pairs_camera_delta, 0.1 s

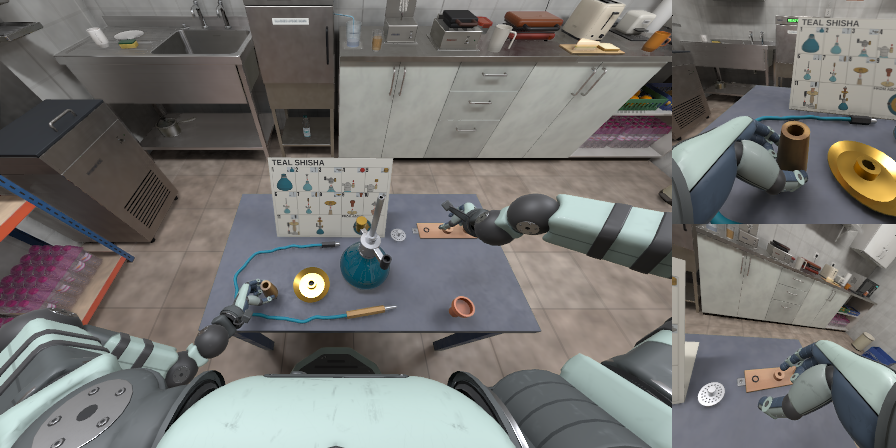R 318 -10 639, -30 29 91, 68 -61 41, 28, tips 13 11 104, 13 68 105, 5 36 62, -8 34 55. L -208 203 691, 68 6 73, 49 71 -51, 21, tips 13 -15 104, 12 -61 105, 5 -36 59, -9 -34 52. Base. Head 0 55. Camera 1459, 0 -57 -82

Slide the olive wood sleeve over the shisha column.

R: position x=+0 y=+0 z=+0 rotation rx=+0.0 ry=-0.1 rz=+0.1 grip=-1 thumb thumb_x=+0 thumb_y=+0 thumb_z=+0 index index_x=+0 index_y=+0 index_z=+0 middle middle_x=+0 middle_y=+0 middle_z=+0 ring ring_x=+0 ring_y=+0 ring_z=+0 | L: position x=+1 y=-17 z=-19 rotation rx=+0.1 ry=+0.0 rz=+0.0 grip=-15 thumb thumb_x=+1 thumb_y=-19 thumb_z=-4 index index_x=+2 index_y=+20 index_z=-5 middle middle_x=+0 middle_y=+0 middle_z=-2 ring ring_x=+0 ring_y=+0 ring_z=-2 | base forward=+0 left=+0 turn_left=+0.0
